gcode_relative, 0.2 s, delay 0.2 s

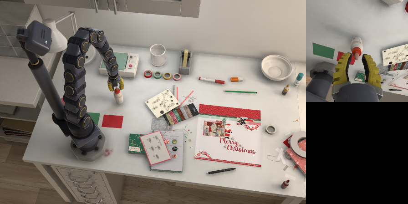R 251 122 130, 1 0 -100, 89 -46 1, 28. Camera -135 -776 1501, 29 45 -85, 81 -59 -3

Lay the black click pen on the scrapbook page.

G91 G1 X0.0 Y0.0 Z9.0 A0.0 B0.0 C0.0 S26.5
